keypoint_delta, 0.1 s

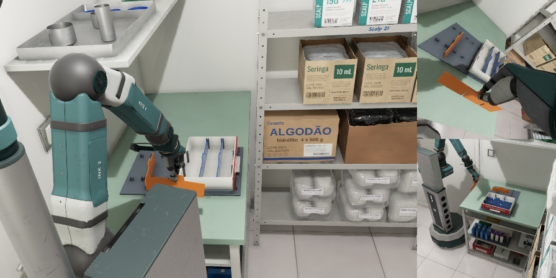R -160 737 979, -3 99 -11, 31 12 94, 0, tips 17 40 124, 19 52 125, 6 45 63. Base. Camera 920, -4 53 85, 100 8 0

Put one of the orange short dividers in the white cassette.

R516497543505501509505499510t503512496i501487494m500500501 B500500500
